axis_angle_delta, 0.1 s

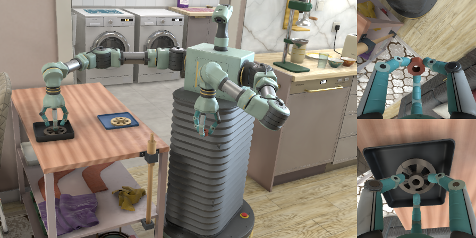R 559 -527 44, 0 0 -100, -33 94 0, 53, tips 0 -35 147, 30 17 147, -28 17 146. L 393 130 143, 0 0 -100, -67 74 0, 30, tips 0 23 146, 20 -12 146, -19 -11 145. Base. Camera 1716 757 784, -81 -46 -38, -51 85 7

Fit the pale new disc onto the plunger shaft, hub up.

right position: -2.5 1.4 4.5; rotation: 0.04 0.04 1.00 1.5; gripper: 4.5; thumb: 0.0 0.5 -0.1; index: -0.7 -0.4 -0.2; middle: 0.5 -0.3 -0.1
left position: 0.0 0.0 0.0; rotation: -0.95 -0.30 -0.03 0.1; gripper: 1.5; thumb: 0.0 -2.0 -1.0; index: -2.6 1.4 -1.6; middle: 2.6 1.6 -1.8
base: 0.0 0.0 0.0
